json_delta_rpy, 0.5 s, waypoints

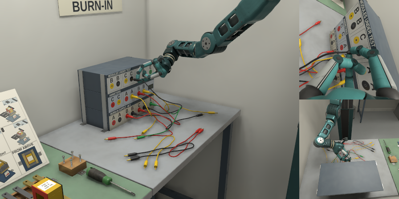R 633 10 1061, 56 69 -45, 83 -49 28, 19, tips 0 29 106, 10 6 149, -11 7 150. Base. Camera -183 1079 1441, 55 -77 -34, -82 -58 -1

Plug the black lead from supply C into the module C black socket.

{"arm": {"position": {"x": 3.0, "y": 0.4, "z": -1.1}, "rotation": {"roll": 0.1, "pitch": -0.4, "yaw": -0.1}, "thumb": {"thumb_x": 0.0, "thumb_y": 0.1, "thumb_z": 1.0}, "index": {"index_x": -20.6, "index_y": -11.8, "index_z": -15.4}, "middle": {"middle_x": 21.1, "middle_y": -12.1, "middle_z": -15.5}}, "base": {"forward": -0.2, "left": 0.0, "turn_left": 0.0}}
